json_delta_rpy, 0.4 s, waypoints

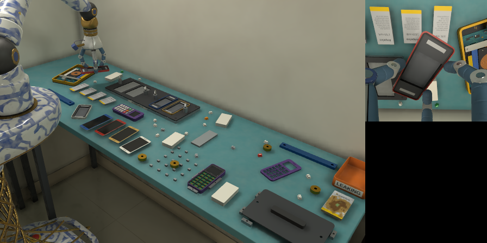R 559 223 900, 0 0 -100, 51 86 -1, 67, tips 0 -46 147, 33 22 147, -33 22 146. Base. Camera -365 -1036 1516, 67 53 -51, 63 -77 2

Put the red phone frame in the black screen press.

{"arm": {"position": {"x": 64.5, "y": -102.4, "z": -10.8}, "rotation": {"roll": 0.2, "pitch": -0.2, "yaw": 23.4}, "grip": 0.37, "thumb": {"thumb_x": 0.0, "thumb_y": 5.1, "thumb_z": -0.7}, "index": {"index_x": -1.2, "index_y": -3.1, "index_z": -0.3}, "middle": {"middle_x": 1.7, "middle_y": -3.4, "middle_z": -0.5}}, "base": {"forward": 0.1, "left": -0.1, "turn_left": 0.0}}
